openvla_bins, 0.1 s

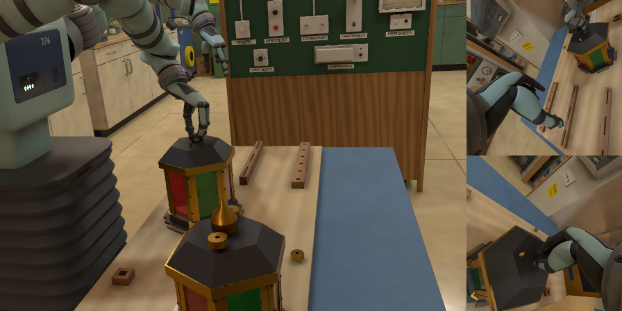R -79 -43 953, 1 98 20, 73 13 -67, 9, tips 13 27 105, 20 46 105, 3 49 106. L -44 -227 1191, 8 93 35, -65 -22 73, 44, tips 12 0 104, 12 -77 106, 5 -37 62. Base. Camera 491, -8 -93 -35

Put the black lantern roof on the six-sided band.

127 121 123 129 127 128 34 128 127 128 128 129 128 128 128 128 126 136 112 129 125 125 104 128 128 128 128 131 128 128 128 128 128 128 128
